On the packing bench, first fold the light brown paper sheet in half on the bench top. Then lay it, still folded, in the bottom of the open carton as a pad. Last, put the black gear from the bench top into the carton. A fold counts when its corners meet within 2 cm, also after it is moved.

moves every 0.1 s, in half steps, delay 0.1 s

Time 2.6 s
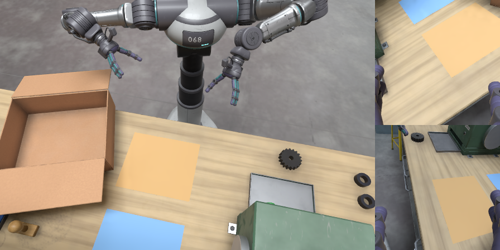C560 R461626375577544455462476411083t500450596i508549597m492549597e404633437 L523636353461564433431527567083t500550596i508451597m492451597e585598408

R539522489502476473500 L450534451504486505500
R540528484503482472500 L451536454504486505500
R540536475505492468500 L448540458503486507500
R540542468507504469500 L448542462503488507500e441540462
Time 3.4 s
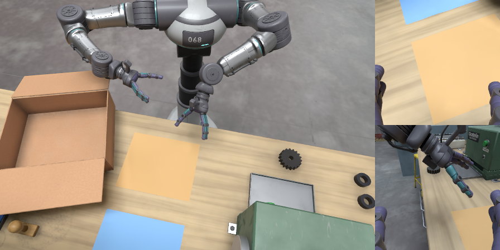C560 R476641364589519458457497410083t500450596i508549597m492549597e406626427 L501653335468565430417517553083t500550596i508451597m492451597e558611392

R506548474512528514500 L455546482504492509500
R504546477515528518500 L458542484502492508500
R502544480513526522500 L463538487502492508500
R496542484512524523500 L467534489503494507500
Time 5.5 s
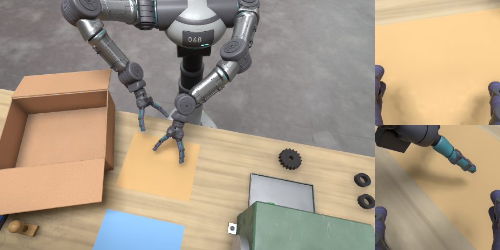C560 R474668354542564436424487437083t500450596i508549597m492549597e427599405 L486678327469564430411506545083t500550596i508451597m492451597e538633392

L499528497
L500520500
hold
hold
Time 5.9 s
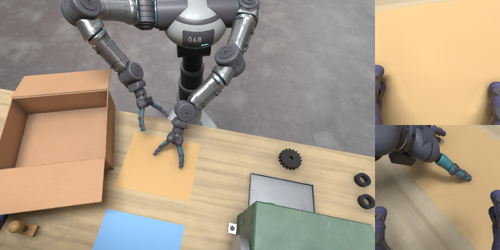C560 R474668355542564436424487437083t500450596i508549597m492549597e427599405 L486682326469564430411506545083t500551596i508451597m492451597e537636393

hold
L514510508
L527510516
L543510526501500498500t500498501
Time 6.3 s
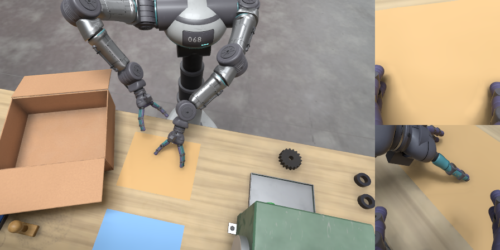C560 R474668355542564436423487437083t500450596i508549597m492549597e427599405 L488682328468564430411506545083t500551595i508451597m492451597e541634392

L552508531
L555508533
L555508533t500497501
L556508531
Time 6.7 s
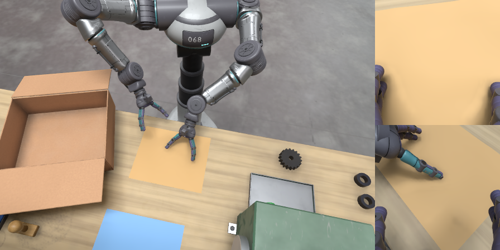C560 R474668355542564436424487437083t500450596i508549597m492549597e427599405 L497682333469564430411506545083t500551595i508451597m492451597e551630390

L556508531m500499500
L557508534t500496502e566502507
L557508534
L556508531
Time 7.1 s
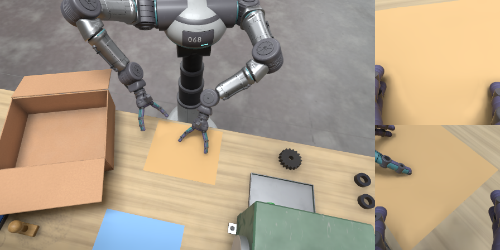C560 R474668355542564436424487437083t500450596i508549597m492549597e427599405 L508682340468564430411506545083t500551596i508451597m492451597e565628390

L556508531
L555508533
L555508533m500499499
L548506529
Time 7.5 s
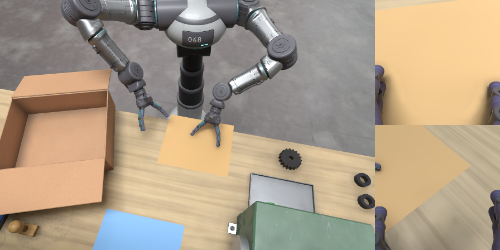C560 R474668355542564436424487437083t500450596i508549597m492549597e427599405 L519682347468564430411506545083t500550596i508451597m492451597e577628393

L538506523t500496501
L522506513
hold
hold
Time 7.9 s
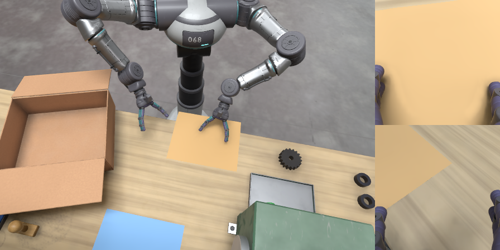C560 R474668355542564436424487437083t500450596i508549597m492549597e427599405 L525682350468564430411506545083t500550596i508451597m492450596e584627397

hold
R511510497 L503494502t500495501i500504500m500505501
R523522493 L506480506500500500500t500492501i500507500m500509501
R534532490 L512466514501496510500t500490500i500509500m500511501
R539540489 L520464526502492520500t500490500i500510500m500511500
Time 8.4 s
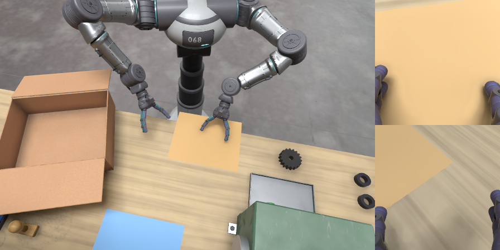C560 R476670354542564436424487437083t500450596i508549597m492549597e428601403 L526681351468564430411505545079t500545597i508455597m492454597e585625397

R537544489 L526476530502490527500t500492500i500511500m500511500
R530540492 L529490529502488532500t500494500i500511500m500511500
R516532496 L529496529502488532500t500495500i500511500m500510500
R505524499 L528498531502488532500t500495500i500504500m500504500
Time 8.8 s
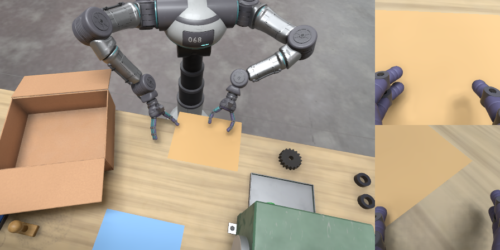C560 R484680351542564436424487437083t500450596i508549597m492549597e435609393 L532676357461558428408485537054t500534597i508469597m492469597e597628407

R500512500 L528500531504488533500t500494500i500504500m500504500
R499508502 L529500529504488533500t500498500i500504500m500504500
R499508502501498503500 L530500527502488532500t500487498i500515497m500515497
L527500528502488532500t500501500i500501500m500501500
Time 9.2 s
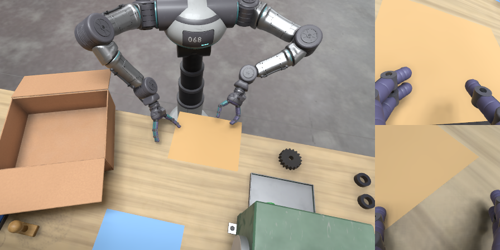C560 R484681351543564436423488437083t500450596i508549597m492549597e435610393 L538675364455550426412463529043t500529597i508475597m492475597e606635417

L527500528504488533500t500500499m500497500
L529500529504488533500t500500499i500496501m500496501
L529502529502488532500t500499500i500497500m500497500
L526510527503488530500
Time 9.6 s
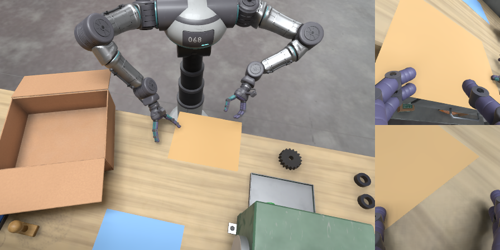C560 R484681351543564436423489437083t500450596i508549597m492549597e435610393 L543675369451541423420444521039t500526596i508476597m492477597e610638426

L520530521503492523500
L513548513501494514500
L506548506500498507500
Rt500501501 L502538501
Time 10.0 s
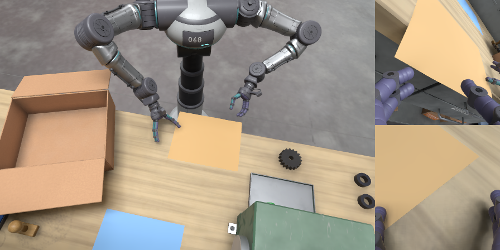C560 R484681351543564436423489437083t500450596i508549597m492549597e434610393 L548682374450534420429431515039t500526596i508475597m492475597e612644434

L500520500
hold
Rt500501500 L498500499
hold
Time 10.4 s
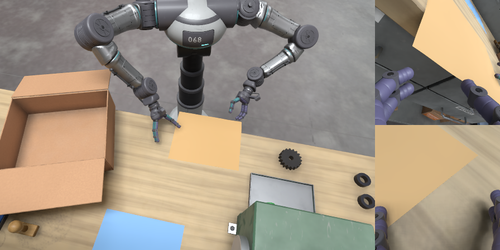C560 R484681351543564436423489437083t500450597i508549597m492549597e435610393 L548686374450534420430430515040t500526596i508475597m492475597e611645433

L499500497
Rt500501500 L499500490
L497500482500498500500
L495502474
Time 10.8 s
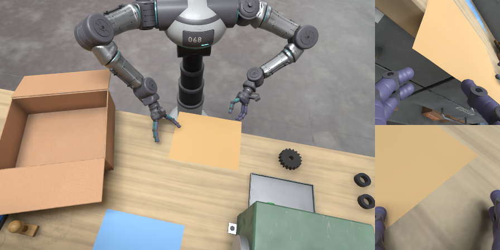C560 R484681351543564436423489437083t500450596i508549597m492549597e434611393 L548686372450533420430431515040t500526596i508475597m492475597e610645432

L494504466
L494502464500498500500
L494502466
L494502471
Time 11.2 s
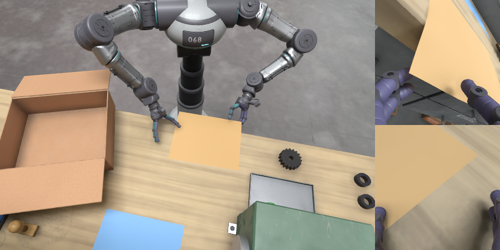C560 R484681351543564436423489437083t500450596i508549597m492549597e435610393 L547687366451533420430430514040t500526596i508475597m492475597e609646428

L496502476
L498500487
hold
Rt500502501
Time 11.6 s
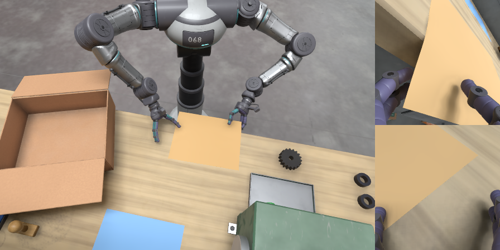C560 R484681351543564436423489437083t500450596i508549597m492549597e435610393 L546687361451534419430430514040t500526596i508475597m492475597e607647425

hold
Lt500498500i500502500m500502500
L498496499t500495500i500505500m500505500
L498492499t500495500
L497490501t500495500i500505500m500505500
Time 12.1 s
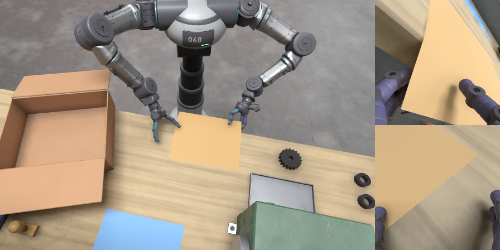C560 R484681351543564436423489437083t500450596i508549597m492549597e434610393 L546686361451533419429431514033t500522596i508478597m492478597e607647424

Rt500502501 L499488502t500494500i500505500m500505500
L500486500t500494500i500505500m500505500
L498484499t500494500i500505500m500505500
L498484499t500494500i500505500m500505500
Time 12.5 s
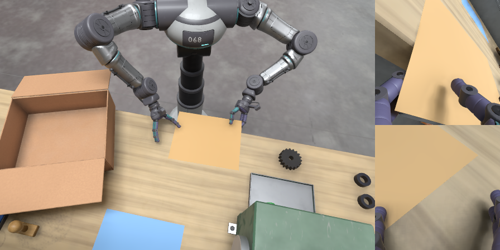C560 R484681351543564436423489437083t500450596i508549597m492549597e435610393 L545683362451534419429430514020t500516596i508484597m492484597e608645424

L498484499t500494500i500505500m500505500
L497484501t500494500i500505500m500505500
L497484501i500505500m500505500
L498484499t500499500
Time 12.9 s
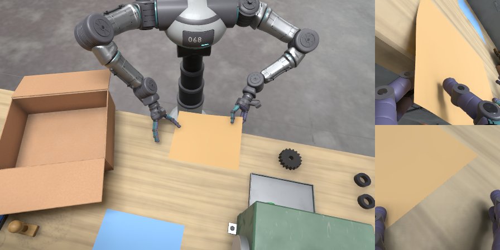C560 R484681351543564436423489437083t500450596i508549597m492549597e435610393 L545680362451534419429430514008t500509596i508489597m492489597e608643424

L498486499t500494498i500504499m500504499
L499488502t500499500i500502500m500501500
L499490502i500502500m500501500
L500494500m500501500
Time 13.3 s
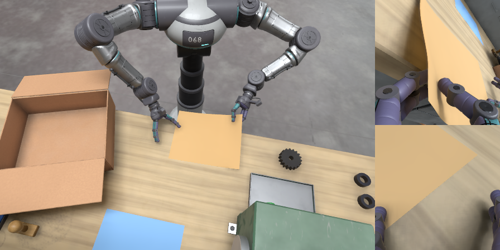C560 R484681351543564436423489437083t500450596i508549597m492549597e435610393 L545678362451534419429430514003t500506596i508492597m492492597e608641424

Lt500501500
hold
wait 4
R501506498 L495490497498500492500
R503506495 L490480497497500482500e496490488
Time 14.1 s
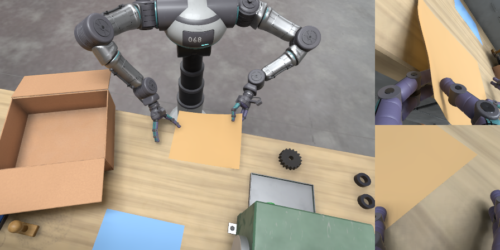C560 R484681351543564436423489437083t500450596i508549597m492549597e435610393 L545677362451534419429430514003t500508596i508493597m492493597e609641424

R505506491 L486470496495500474500e493478480
R506506490t500503501 L484464495495500469500
R507506488t500504502 L482462494494498466500
R507506488 L481462496493500465500
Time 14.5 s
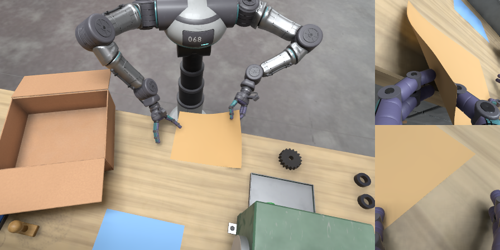C560 R485682350544564437424488436083t500448595i508549597m492549597e436611392 L542670361459540418417447516003t500508596i508493597m492493597e606634418

R508506486t500506503 L481464496493500465500
R508506486t500507503 L480468495493500465500
R506506485t500508503 L477470496494500464500
R506504485 L476472497494500464500
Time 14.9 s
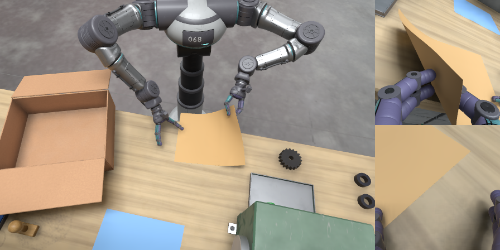C560 R487682348544564437424488436083t500447595i508549597m492549597e438611391 L538664360469544416407468518003t500508596i508493597m492493597e602629412

R506504485t500509504 L476478497494500466500
R506506485t500509504 L474482496494500466500
R507506488t500509503 L472484497493500465500
R505506487t500510503 L470486499493500465500
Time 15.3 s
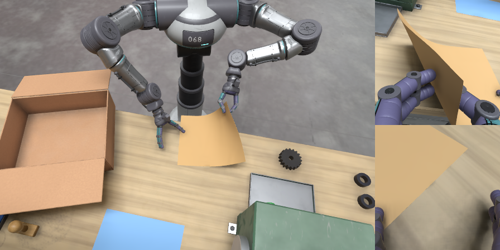C560 R489682345544564437424488436083t500448595i508549597m492549597e440611390 L533658360482547414402497519003t500508596i508493597m492493597e591620402

R505506487 L470490499494500466500e444482469
R505506487 L469494498494500466500e443488471
R504506489 L466500498493500465500
R503506490t500509504 L466502498493500465500
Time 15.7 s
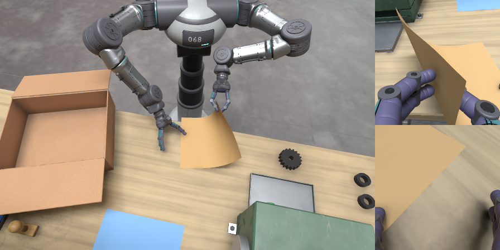C560 R490681343544564437424489436083t500449595i508549597m492549597e441611389 L527657360493546412404520518003t500508596i508493597m492493597e582617397

L466504498493500465500
L466506498493500465500
Rt500509503 L466512498494500466500
L468516499494500466500
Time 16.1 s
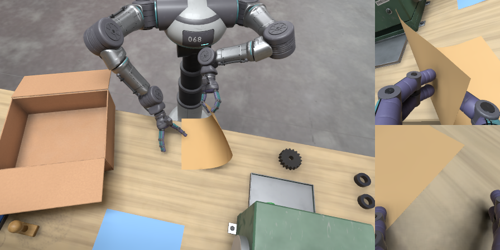C560 R490681342544564437424489436083t500450596i508549597m492549597e442611389 L519658359505541409414548516003t500508596i508493597m492493597e564615392

L469522500494500466500
L469528500493500465500
L471536501493500465500
L473540502494500466500
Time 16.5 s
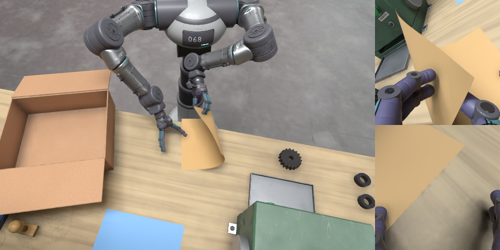C560 R490681342544564437424489436083t500450596i508549597m492549597e442611389 L513662360514535407427567514003t500508596i508493597m492493597e553617391

L480536502497500475500
Rt500508503 L486528501497500482500
L493516500
hold
